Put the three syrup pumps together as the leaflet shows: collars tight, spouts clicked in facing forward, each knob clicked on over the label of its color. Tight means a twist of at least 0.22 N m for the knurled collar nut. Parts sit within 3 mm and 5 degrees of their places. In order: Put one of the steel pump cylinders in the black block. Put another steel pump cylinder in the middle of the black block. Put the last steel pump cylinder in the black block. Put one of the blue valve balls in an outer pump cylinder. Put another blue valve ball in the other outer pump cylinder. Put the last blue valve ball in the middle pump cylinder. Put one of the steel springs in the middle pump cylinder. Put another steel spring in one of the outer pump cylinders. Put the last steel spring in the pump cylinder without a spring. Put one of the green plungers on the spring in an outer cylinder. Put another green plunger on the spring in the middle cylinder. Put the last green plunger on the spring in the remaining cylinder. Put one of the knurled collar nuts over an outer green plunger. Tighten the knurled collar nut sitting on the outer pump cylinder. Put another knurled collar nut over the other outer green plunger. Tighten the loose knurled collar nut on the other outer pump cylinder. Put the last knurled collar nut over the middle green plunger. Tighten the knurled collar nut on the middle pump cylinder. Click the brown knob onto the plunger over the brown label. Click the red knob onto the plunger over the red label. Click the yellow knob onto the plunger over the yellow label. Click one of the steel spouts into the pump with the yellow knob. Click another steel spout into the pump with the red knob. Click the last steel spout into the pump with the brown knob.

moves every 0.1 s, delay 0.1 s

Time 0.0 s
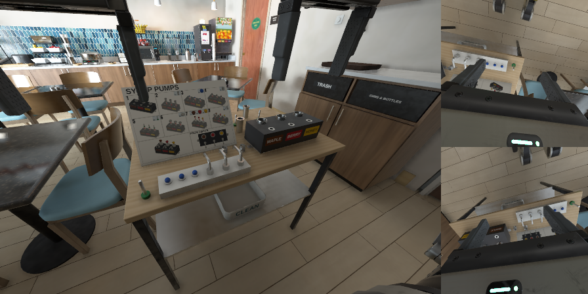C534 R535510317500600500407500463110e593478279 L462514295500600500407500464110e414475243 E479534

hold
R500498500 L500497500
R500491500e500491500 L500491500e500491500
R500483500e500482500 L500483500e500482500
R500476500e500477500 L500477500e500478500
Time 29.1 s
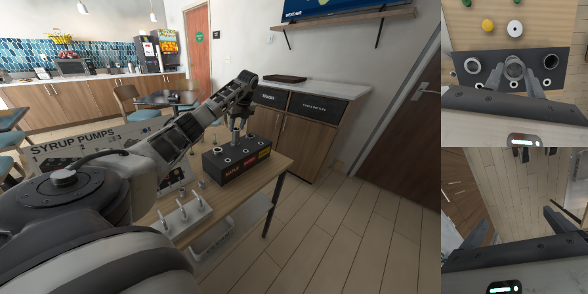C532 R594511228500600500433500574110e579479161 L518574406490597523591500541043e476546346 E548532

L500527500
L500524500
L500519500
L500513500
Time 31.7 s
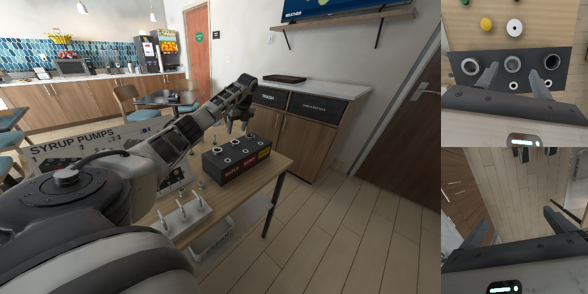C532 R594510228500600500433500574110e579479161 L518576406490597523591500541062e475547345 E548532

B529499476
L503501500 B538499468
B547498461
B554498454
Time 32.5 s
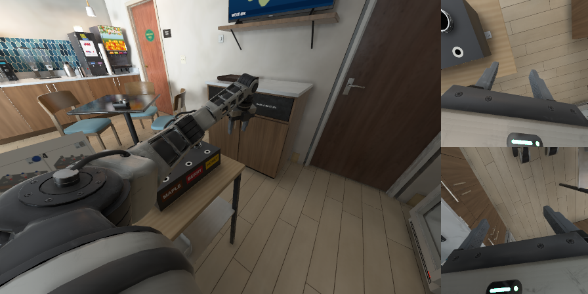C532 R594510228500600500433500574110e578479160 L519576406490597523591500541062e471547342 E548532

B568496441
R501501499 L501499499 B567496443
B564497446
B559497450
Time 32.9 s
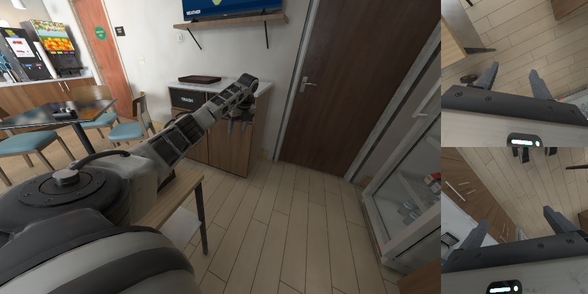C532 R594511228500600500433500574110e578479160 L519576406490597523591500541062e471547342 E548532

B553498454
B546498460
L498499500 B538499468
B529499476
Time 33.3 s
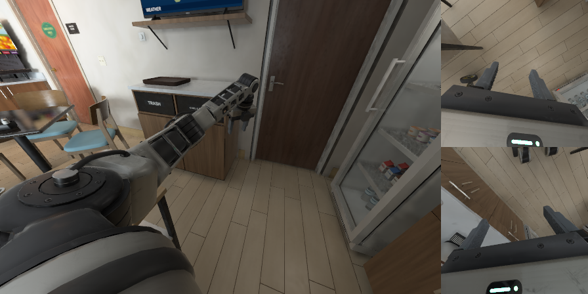C533 R594511228500600500433500574110e579479161 L519576406489597523591500541062e476547345 E548532

B519500484
R498499500 L498500499
B502500501
B502500508
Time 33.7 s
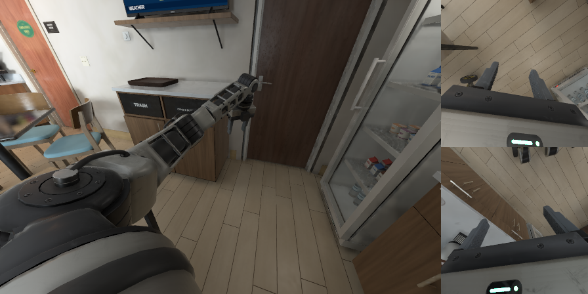C533 R594511228500600500433500574110e579479161 L518576406489597523591500541062e475547345 E548532

B506500515
R502501501 B509500522
L499501501 B512500528
R500500501 B514501534
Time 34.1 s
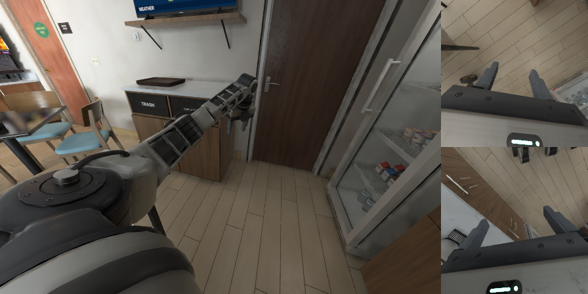C532 R594511228500600500433500574110e578479160 L518576406490597523591500541062e476547345 E548532

B516501540
B518501546
B520501552
L499500500 B522501558
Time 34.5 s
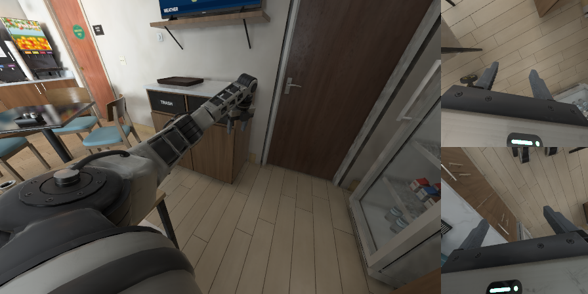C532 R594511228500600500433500574110e577479159 L518576406490597523591500541062e477547345 E548532

B524501563
B525501567
B527502570
B528502574
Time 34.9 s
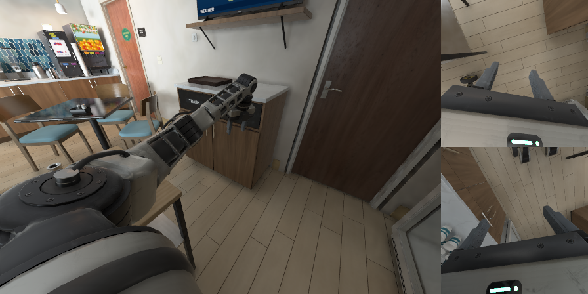C532 R594511228500600500433500574110e576479158 L518576406490597523591500541062e477547345 E548532

R500500501 B529502578
L499500501 B530502580
B532503582
B532503584
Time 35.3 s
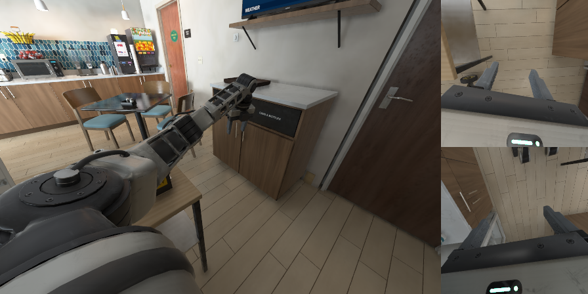C532 R594511228500600500433500574110e576479158 L517576406490597523591500541062e477547345 E548532

B532503585
B532502586
B533502586
B533502585
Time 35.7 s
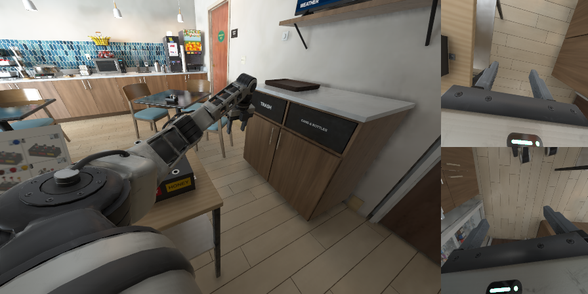C532 R594511228500600500433500574110e576479158 L517576406490597523591500541062e477547345 E548532

B532503583
B531503582
B530502580
B529502578
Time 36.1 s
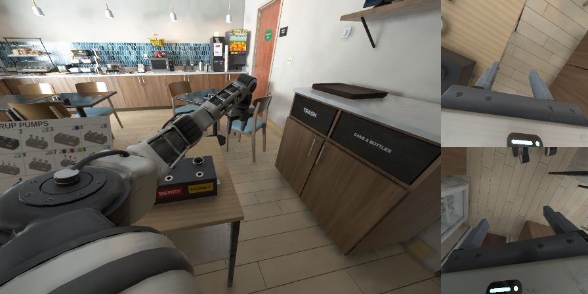C532 R594511228500600500433500574110e576479158 L517576406490597523591500541062e477547345 E548532

B528502574
L500500500 B527502570
B526501566
B524501562
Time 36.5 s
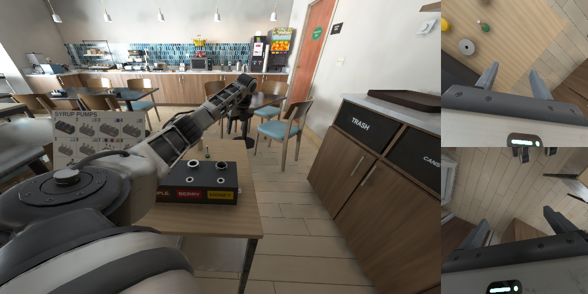C532 R594511228500600500433500574110e577479158 L517576406490597523591500541062e477547345 E548532

B522501557
B519501552
B517501546
L501500499 B515501540
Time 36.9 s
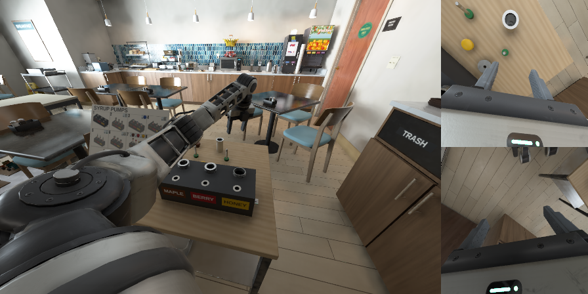C532 R594511228500600500433500574110e577479159 L517576406490597523591500541062e476547345 E548532

B513500534
R500500499 B511500528
B508500521
L501499500 B505500515
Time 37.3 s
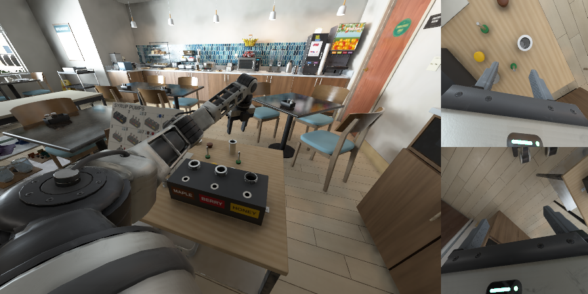C532 R594511228500600500433500574110e578479160 L518576406490597523591500541062e475547345 E548532

B503500508
L501499499
hold
hold
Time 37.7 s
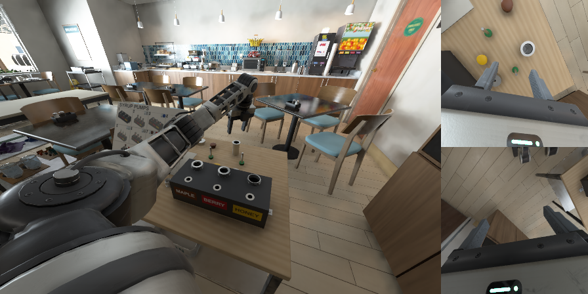C532 R594511228500600500433500574110e579479161 L518576406490597523591500541062e475547345 E548532

hold
hold
L501503503500503500500
L501506506500506500500
L502510510500510500500
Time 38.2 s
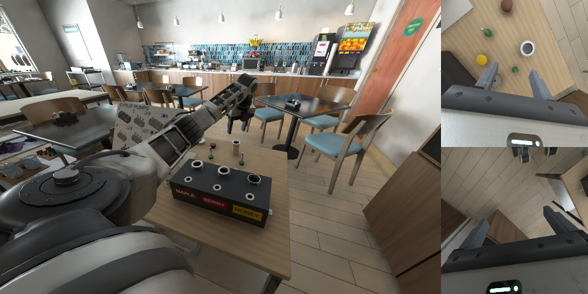C532 R594511228500600500433500574110e579479161 L518576406490597523591500541062e475547345 E548532

L503513514500513500500
L503516517500516500500
L503518518500517500500
L504520518501517500500
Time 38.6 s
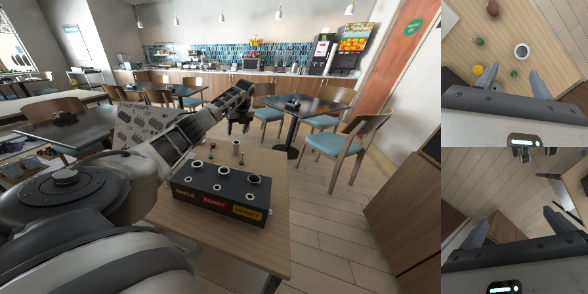C532 R594511228500600500433500574110e579479161 L519581411494597524597500525062e477547345 E548532

L504520517501517500500
L503519515500514500500
L503518511500511500500
L502515507501507500500
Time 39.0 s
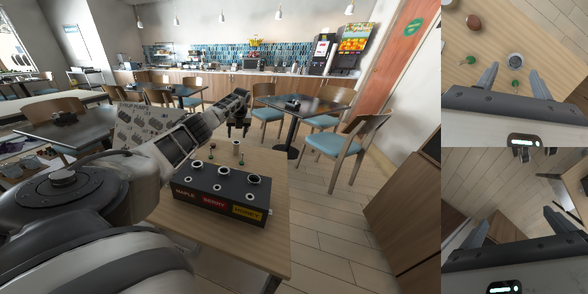C532 R594511228500600500433500574110e579479161 L521590419500597525600500498062e483545344 E548532

L500512504501504500500
L500507501
hold
hold
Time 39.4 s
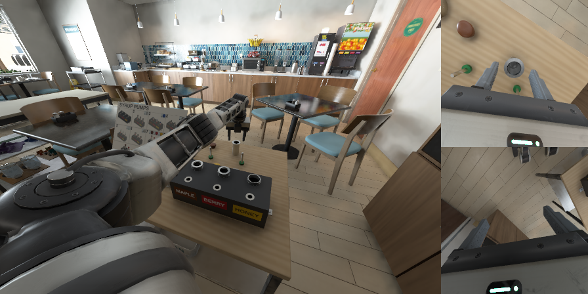C532 R594511228500600500433500574110e579479161 L521596421502597526600501491062e485545343 E548532

hold
L500507501
L500514501
L500512500
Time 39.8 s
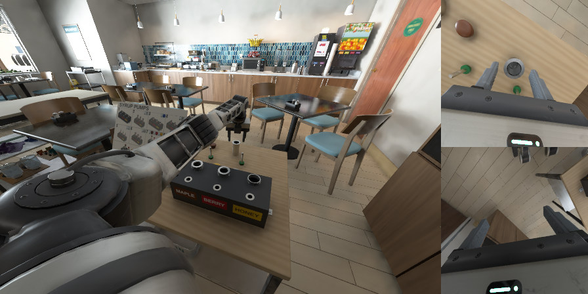C532 R594511228500600500433500574110e579479161 L521597421502597526600501491062e486546343 E548532

L500506500
L500502501
L500501500
hold
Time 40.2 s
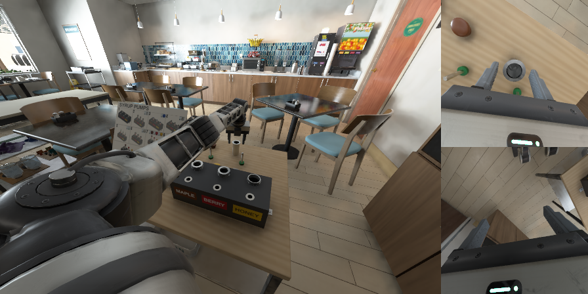C532 R594511228500600500433500574110e579479161 L521600421502597526600500491062e487546343 E548532

L500500500500500500470
hold
L500500500
hold
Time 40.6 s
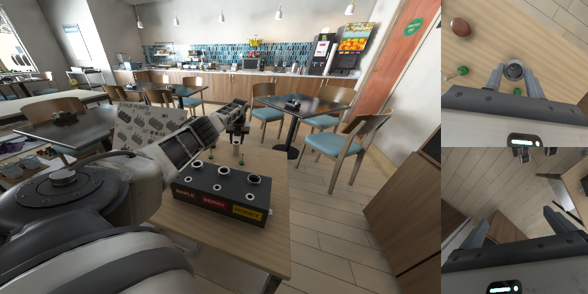C532 R594511228500600500433500574110e579479161 L521600421502597526600501491042e486547343 E548532

hold
hold
L500491500
L500481500
L501471498
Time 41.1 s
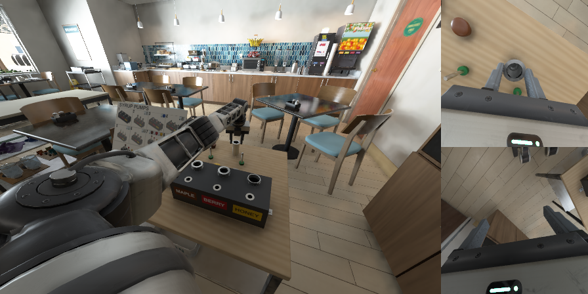C532 R594511228500600500433500574110e579479161 L521599421502597526600501491043e486547343 E548532

L501466493
L502466483
L503470474
L504474465
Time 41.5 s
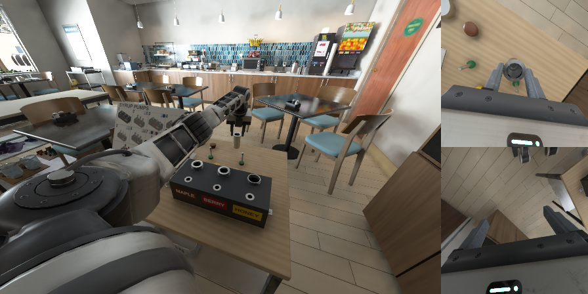C532 R594511228500600500433500574110e579479161 L521587419502597526600500491043e480546345 E548532

L505476455
L505479449
L505481447e479502501
L506484446e480493502
